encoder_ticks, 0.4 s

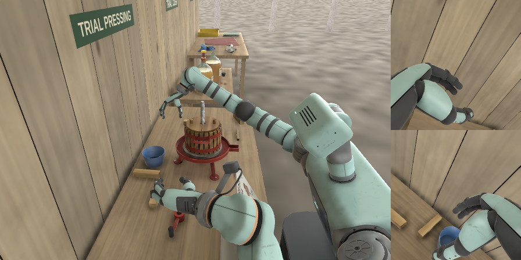R joints 101 69 -32 40 120 -107 27, 691 -432 301, -5 30 -95, 99 14 -1, 65, tips 13 0 105, 20 78 105, 5 78 105. L joints 76 81 -9 116 97 -68 126, 571 183 440, 33 -90 -29, -94 -34 0, 34, tips 13 -15 105, 20 -62 105, 6 -63 105. Torso joints 97. Base. Camera 469 615 816, 10 -87 -48, -99 -10 -2
3197,2833,1688,2501,3417,826,2354,65,13,0,105,20,78,105,5,78,105,2918,2969,1943,3370,3152,1270,3482,34,13,-15,105,20,-62,105,6,-63,105,97,0,0,2048

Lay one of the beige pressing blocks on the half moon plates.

3199,2832,1685,2514,3416,825,2367,65,13,0,105,20,78,105,5,78,105,2898,2975,1958,3367,3159,1281,3468,34,13,-15,105,20,-63,106,6,-62,105,97,1,36,2047
